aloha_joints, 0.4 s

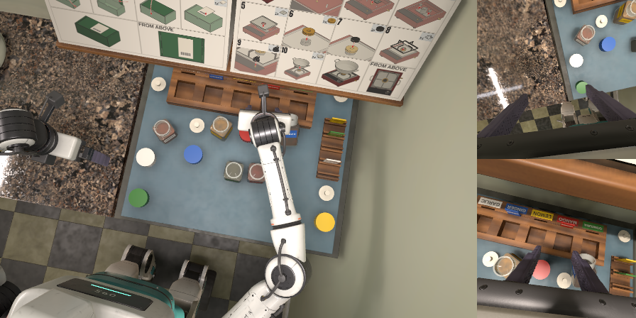R joints 112 29 -114 61 104 -63 20, 702 -238 154, 45 7 -89, 17 -99 1, 68. L joints 116 34 -81 87 -67 114 -120, 439 175 279, 0 0 -100, 0 -100 0, 128. Torso joints 371. Base. Camera 401 -239 1158, 15 3 -99, 26 -96 1
[2.031, 0.600, -1.405, 1.527, -1.178, 1.993, -2.097, 1.00, 1.959, 0.511, -1.993, 1.064, 1.812, -1.103, 0.343, 0.53, 0.371, 0.000, 0.000, 0.000]

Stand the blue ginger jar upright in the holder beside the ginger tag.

[2.031, 0.601, -1.405, 1.527, -1.178, 1.994, -2.097, 1.00, 1.867, 0.477, -1.931, 0.682, 1.908, -1.376, -0.079, 0.53, 0.371, 0.000, 0.000, 0.000]
